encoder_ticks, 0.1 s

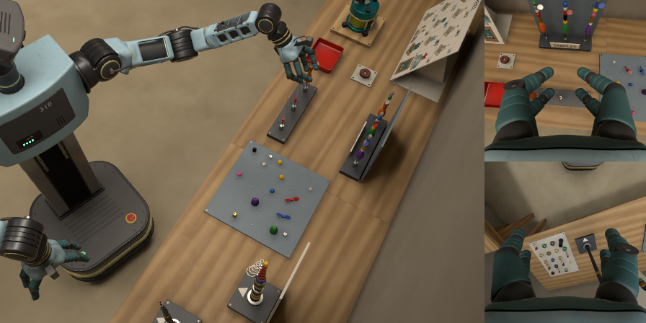R joints 129 33 -111 81 -59 97 134, 500 -172 1131, 0 0 -100, 0 100 0, 112, tips 19 -66 131, 19 66 131, -19 66 131, -19 -66 131. L joints 5 64 45 77 54 -84 77, 430 730 1047, 62 27 -74, 39 -92 -1, 33, tips 19 25 131, 19 -25 132, -19 -25 131, -19 25 131. Torso joints 664. Base. Camera 966 -86 2239, -32 34 -88, 66 75 5
3518,2427,787,2972,1380,3157,3572,112,19,-66,131,19,66,131,-19,66,131,-19,-66,131,2110,2776,2556,2918,2664,1097,2924,33,19,25,131,19,-25,132,-19,-25,131,-19,25,131,664,0,0,2048

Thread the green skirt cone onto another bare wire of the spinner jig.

3518,2426,788,2972,1380,3157,3572,112,19,-66,131,19,66,131,-19,66,131,-19,-66,131,2114,2743,2466,3038,2629,1114,3077,33,19,25,131,19,-25,132,-19,-25,131,-19,25,131,664,0,0,2048
